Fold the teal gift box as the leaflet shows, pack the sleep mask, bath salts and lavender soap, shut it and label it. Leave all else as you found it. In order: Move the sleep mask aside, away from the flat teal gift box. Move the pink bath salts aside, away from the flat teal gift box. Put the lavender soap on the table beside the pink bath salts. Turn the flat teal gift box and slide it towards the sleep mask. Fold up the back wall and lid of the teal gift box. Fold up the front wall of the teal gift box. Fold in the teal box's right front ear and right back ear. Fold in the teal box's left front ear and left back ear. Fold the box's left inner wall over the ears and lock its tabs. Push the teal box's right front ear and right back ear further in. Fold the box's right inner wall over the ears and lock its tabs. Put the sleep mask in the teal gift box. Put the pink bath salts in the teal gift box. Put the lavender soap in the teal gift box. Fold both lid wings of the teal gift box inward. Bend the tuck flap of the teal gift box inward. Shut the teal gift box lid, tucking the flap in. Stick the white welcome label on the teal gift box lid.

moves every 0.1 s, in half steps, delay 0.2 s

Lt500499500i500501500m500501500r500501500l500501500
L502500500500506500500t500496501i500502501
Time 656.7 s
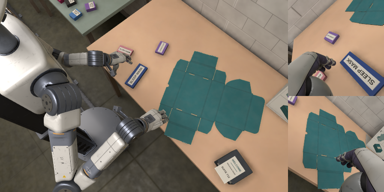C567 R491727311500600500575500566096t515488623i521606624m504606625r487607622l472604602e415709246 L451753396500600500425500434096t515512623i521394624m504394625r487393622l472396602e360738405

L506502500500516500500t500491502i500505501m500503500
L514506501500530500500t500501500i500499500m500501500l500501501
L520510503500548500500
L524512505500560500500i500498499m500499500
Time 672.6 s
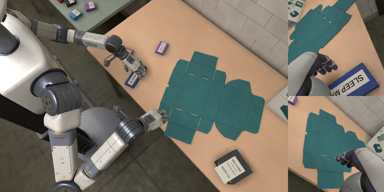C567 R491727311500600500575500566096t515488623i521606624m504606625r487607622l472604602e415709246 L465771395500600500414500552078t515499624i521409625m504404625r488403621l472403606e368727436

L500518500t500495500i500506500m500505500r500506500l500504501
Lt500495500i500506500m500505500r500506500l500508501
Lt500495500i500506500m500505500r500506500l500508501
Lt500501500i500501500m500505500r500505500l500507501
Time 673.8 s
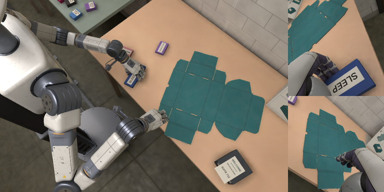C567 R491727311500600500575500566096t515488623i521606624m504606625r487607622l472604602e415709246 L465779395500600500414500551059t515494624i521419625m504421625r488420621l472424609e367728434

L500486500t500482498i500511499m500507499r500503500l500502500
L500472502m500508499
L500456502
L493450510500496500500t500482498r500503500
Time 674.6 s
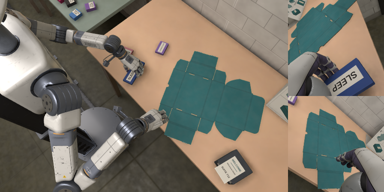C567 R491728311500600500575500566096t515488623i521606624m504606625r487607622l472604602e415709246 L463769397500600500412500548054t516490624i521421625m504421625r487421622l472424609e366727437

L423498595500458500500
L422500599500458500500
L424500597500458500500
L424500597500460500500
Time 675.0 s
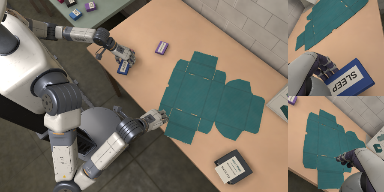C567 R491727311500600500575500566096t515488623i521606624m504606625r487607622l472604602e415709246 L451767413500600500404500527054t516490624i521421625m504421625r487421622l472424609e349726442

L422500597500458502500
L422500599500458502500
L422502599500458500500
L422502599502458500500
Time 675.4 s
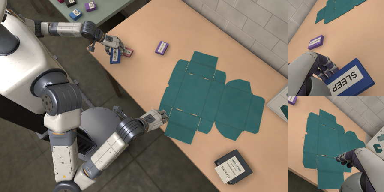C567 R491728311500600500575500566096t515488623i521606624m504606625r487607622l472604602e415709246 L435767432500600500400500499054t516490624i521421625m504421625r487421622l472424609e330722445

L424500597502458500500
L427502594500460502500
L429506590500462502500
L440518576500468500500
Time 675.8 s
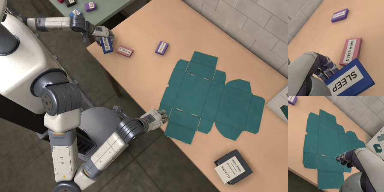C567 R491727311500600500575500566096t515488623i521606624m504606625r487607622l472604602e415709246 L420767451501600500405500470054t516490624i521421625m504421625r487421622l472424609e314715446

L455532555502476500500
L476546529500486500500
L491550513
L498544502
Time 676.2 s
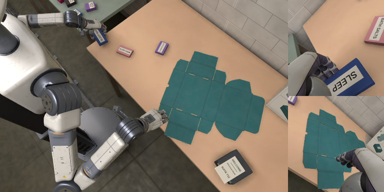C567 R491727311500600500575500566096t515488623i521606624m504606625r487607622l472604602e415709246 L408770466501600500413500450054t516490624i521421625m504421625r487421622l472424609e305710445

L502530500
L500514500t499482498r501504499
hold
L500500500
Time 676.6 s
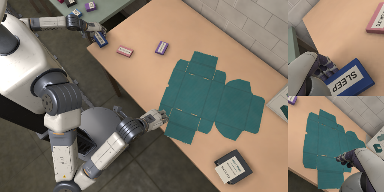C567 R491728311500600500575500566096t515488623i521606624m504606625r487607622l472604602e415709246 L407778468500600499415500448054t516490624i521421625m504421625r487421622l472424609e305713442

hold
hold
L500494500500504500500
L500488498500510500500
L500484494500524500500
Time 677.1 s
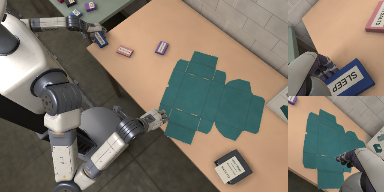C567 R491727311500600500575500566096t515488623i521606624m504606625r487607622l472604602e415709246 L407779468500600500415500448054t515490624i521421625m504421625r488421621l472424609e306713442

L501484488500540500500
L503488482500556500500
L505494478500568500500
L505498478500574500500
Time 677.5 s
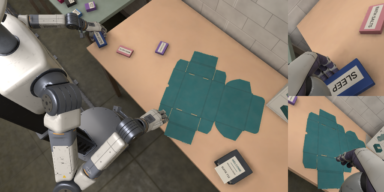C567 R491727311500600500575500566096t515488623i521606624m504606625r487607622l472604602e415709246 L407776466500600500408500461054t515490624i521421625m504421625r488421621l472424609e305708447

L505500478500576500500
L505500476500576500500
L504500474498578500500
L504500474498576500500
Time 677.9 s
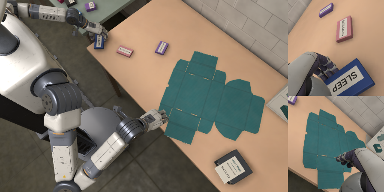C567 R491727311500600500575500566096t515488623i521606624m504606625r487607622l472604602e415709246 L408776462500600500400500508054t515490624i521421625m504421625r488421621l472424609e308697459

L504502474498572498500
L505508480500560498500
L503514486500544500500
L502516494500526500500
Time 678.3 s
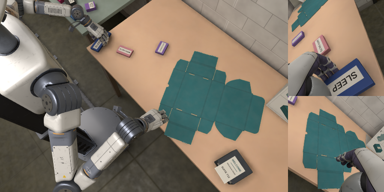C567 R491727311500600500575500566096t515488623i521606624m504606625r487607622l472604602e415709246 L409776457500600500420500560054t515490624i521421625m504421625r488421621l472424609e317698462

L500514498500514500500
hold
L498504500
hold
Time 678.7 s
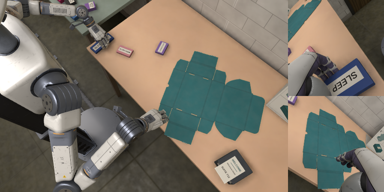C567 R491727311500600500575500566096t515488623i521606624m504606625r487607622l472604602e415709246 L409778455500600500431500572054t515490624i521421625m504421625r488421621l472424609e320701462

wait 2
L500498500t499491499i500505499m500503499r500501500
Lt501500500i500501500m500501500r500501500
Lt500502500i500498500m500498500r500498500l500498500
Lt500503500i500495500m500495500r500495500l500495500
L500498500t500508500i500488500m500487500r500487500l500487500
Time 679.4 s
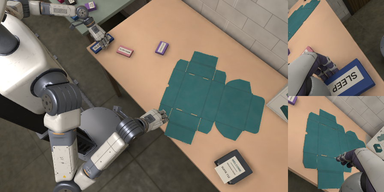C567 R491727311500600500575500566096t515488623i521606624m504606625r487607622l472604602e415709246 L409779455500600500431500573056t515492624i521421625m504421625r488421621l472424609e320701462

Lt500508500i500488500r500488500l501486499
Lt500504500i500493500
Lt499500500l500495498
L500494500t500509500i500490500m500489500r500489500l500491496
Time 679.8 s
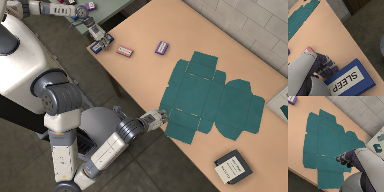C567 R491727311500600500575500566096t515488623i521606624m504606625r487607622l472604602e415709246 L409778455500600500431500573075t516499624i521409625m504409626r488410622l472411609e320701462

L500484500t500511499m500488500r500488500
L502468500r500490500
L502452500i500497499l499495497
L506444498500492500500
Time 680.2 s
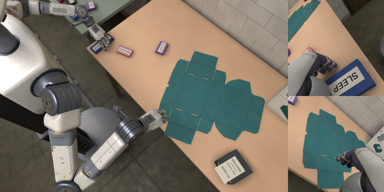C567 R491727311500600500575500566096t515488623i521606624m504606625r487607622l472604602e415709246 L409777455500600500431500573094t515508624i521398626m503399626r488398622l473402606e320700463

L514446495500480500500
L525460490500464500500
L539474488500446500500
L547488483500434500500
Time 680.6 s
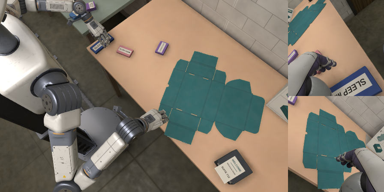C567 R491727311500600500575500566096t515488623i521606624m504606625r487607622l472604602e415709246 L410767455500600500427500569096t515511623i521397625m504396625r488394622l472400605e317696464

L553492479500426500500
L553494477498424500500
L555494477498424500500e520566461
L555496479500424500500
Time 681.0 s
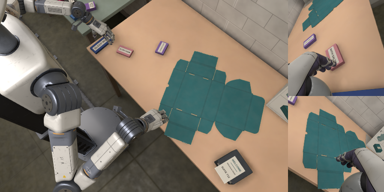C567 R491727311500600500575500566096t515488623i521606624m504606625r487607622l472604602e415709246 L420764451500600500404499528096t515511623i521397625m504396625r488394622l472400605e318699462

L555494481502422500500
L555494483502422500500
L553494481500422500500
L553496479500422500500
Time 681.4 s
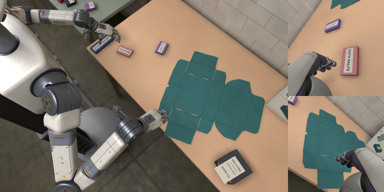C567 R491727311500600500575500566096t515488623i521606624m504606625r487607622l472604602e415709246 L429763448500600500401500484096t515511623i521397625m504396625r488394622l472400605e323712454

L553496479502422500500
L553496479502426502500
L551496481500430502500
L543498483500440502500
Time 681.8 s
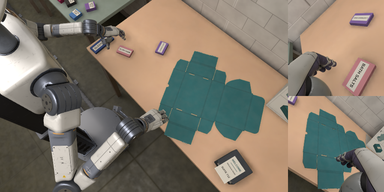C567 R491727311500600500575500566096t515488623i521606624m504606625r487607622l472604602e415709246 L440761444501600500423500436096t515511623i521397625m504396625r488394622l472400605e338727439

L531498488500454502500
L518498491500474502500
L508498496500488500500
hold
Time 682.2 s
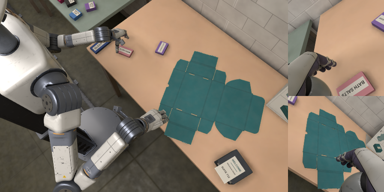C567 R491728311500600500575500566096t515488623i521606624m504606625r487607622l472604602e415709246 L449760441500600500457500410096t515511623i521397625m504396625r488394622l472400605e358734425

L500502500
hold
hold
hold
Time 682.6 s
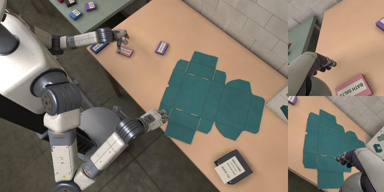C567 R491727311500600500575500566096t515488623i521606624m504606625r487607622l472604602e415709246 L449760441500600500460500408096t515511623i521397625m504396625r488394622l472400605e358734424

L500512500500502500500t500491501i500503500m500504500r500505500l500505503e496498506
L500526500i500503500
L502546500500504500500t500492501i500502500m500505500r500505500
L506560498500506500500t500494500i500498499m500505500r500505500l500502501
L506564498500506500500t500495500m500505500r500505500l500507502
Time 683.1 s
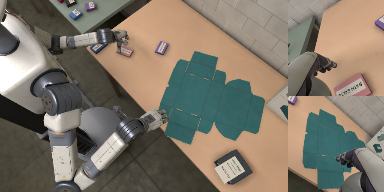C567 R491727311500600500575500566096t515488623i521606624m504606625r487607622l472604602e415709246 L449764441500600500459500409086t515503624i521404627m504399625r488399622l472405607e357734425

L504560498500504500500t500495500i500492498m500505500r500505500l500509502
L500548500t500495500i500491498m500505500r500505500l500505501
L500534500t500495500m500505500r500505500l500506500
L500518500t500495500m500505500r500505500l500505500
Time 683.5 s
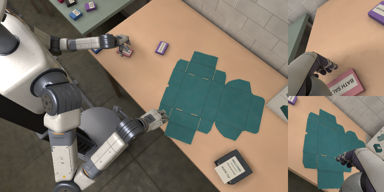C567 R491727311500600500575500566096t515488623i521606624m504606625r487607622l472604602e415709246 L450774440500600500456500410078t515497624i521403627m504405625r488404622l472412609e356735423

L500508500t500495500m500505500r500505500l500505500
L500502500t500496500m500505500r500505500l500505500
Lt500496500m500505500r499505500l500505500
Lt500496500m500505500r499505500l500505500
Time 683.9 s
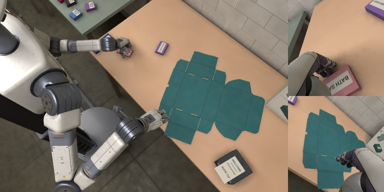C567 R491727311500600500575500566096t515488623i521606624m504606625r487607622l472604602e415709246 L450779440500600500456500410072t515491624i521398626m504411625r488411622l472418609e355735422

Lm500505500r500505500l500505500
Lt500497500m500505500r500505500l500505500
L500502500t500497500m500505500r500505500l500505500
Lt499497500m500505500r500505500l500505500
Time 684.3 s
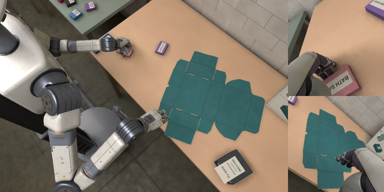C567 R491727311500600500575500566096t515488623i521606624m504606625r487607622l472604602e415709246 L450779440500600500456500410065t515487624i521398626m504416625r487417622l472425609e355735422

Lt499501500m500505500r500499500l500505500
Lt500498500i500499500m501500500r500492500l500493502
Lt500491499i500503501m500501500l500479500
Lt501483498i500507502m500503500
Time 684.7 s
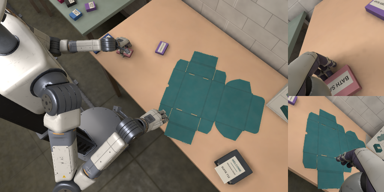C567 R491727311500600500575500566096t515488623i521606624m504606625r487607622l472604602e415709246 L450779441500600500456500410063t515488625i521398625m504420625r487420622l472432609e355735422

L500498500t501483497i500508502m500504499r501500500
L500488500t500485498i500506502m500508499r500502500l501499499
L500472502t499488498i500504501m501511498r500502500l500502500e503496512
L502454502t499490498m501513498r500502500
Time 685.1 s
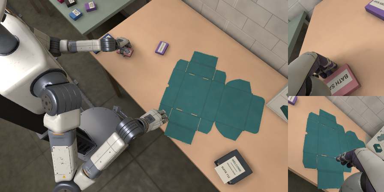C567 R491727311500600500575500566096t515488623i521606624m504606625r487607622l472604602e415709246 L450779440500600500456500410056t516482624i521404627m503417626r487413622l472411609e355735422

L505448514500504500500r500502500
L508452530500510500500
L514464559500518500500
L521480587500526500500
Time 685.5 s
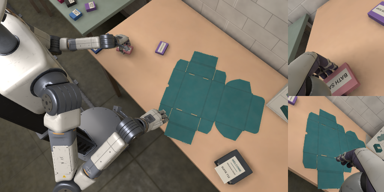C567 R491727311500600500575500566096t515488623i521606624m504606625r487607622l472604602e415709246 L450772441500600500455500410054t517481624i521408628m504417626r487416622l472413609e356734425

L526492609500532500500
L529496621500536500500
L529498621500536500500e507452578
L531500620500538500500
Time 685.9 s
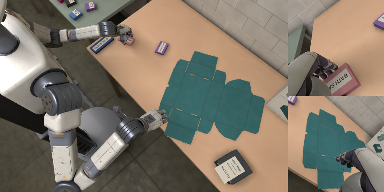C567 R491727311500600500575500566096t515488623i521606624m504606625r487607622l472604602e415709246 L455767459500600500439500421054t516481624i521408628m504417626r487416622l472413609e357728439

L529502619500536498500
L527506613500534498500
L522518595502526498500
L516534565502518498500
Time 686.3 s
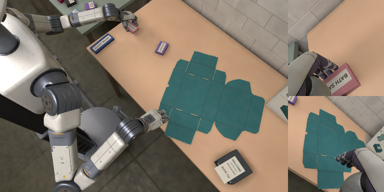C567 R491727311500600500575500566096t515488623i521606624m504606625r487607622l472604602e415709246 L460767479499600499423499436054t516481624i521408628m504417626r487416622l472413609e359720449

L510548535500512500500t498489499m501511498r500499500
L505550512500506500500
L500542502
L498530498
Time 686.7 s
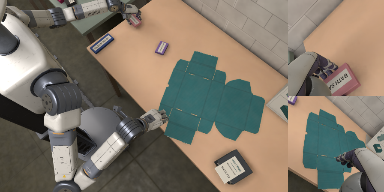C567 R491727311500600500575500566096t515488623i521606624m504606625r487607622l472604602e415709246 L463773494500600499415500448054t516481624i521408628m504417626r487416622l472413609e365715454

L498516500t499488498r500501500
hold
L500502500
hold
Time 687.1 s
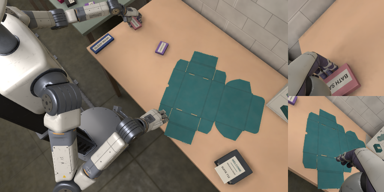C567 R491727311500600500575500566096t515488623i521606624m504606625r487607622l472604602e415709246 L463779494500600500414500448054t516482624i521408628m504417626r487415622l472413609e367716452

hold
L500500500t499494499m500506499
L500498500t500499500m500500501
Lt500502500i500498500m500498500r500498500l500498500
Lt500504500m500496500r500495500
Lt500517500i500495499m500487499r500488500l500493498
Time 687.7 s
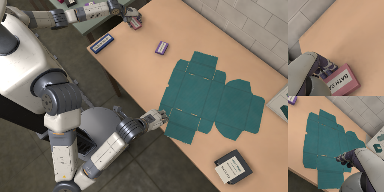C567 R491727311500600500575500566096t515488623i521606624m504606625r487607622l472604602e415709246 L463779494500600500415500448056t516483625i521408628m504415626r487416622l472412609e367716452

Lt500520500i500491498m500487499r500489500l500491497
Li500490497m500492499
Li500492498
L500494500t499507499m500495500r500494500l500494497
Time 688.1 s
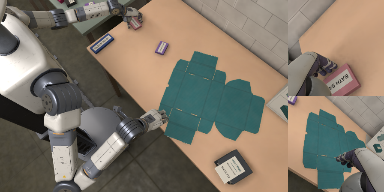C567 R491727311500600500575500566096t515488623i521606624m504606625r487607622l472604602e415709246 L463779494500600500415500448083t516500625i521401626m504403625r487404622l472405607e367716452

L500486500i500495498
L500468500
L500452500t500501500
L506438494500504500500i500502501
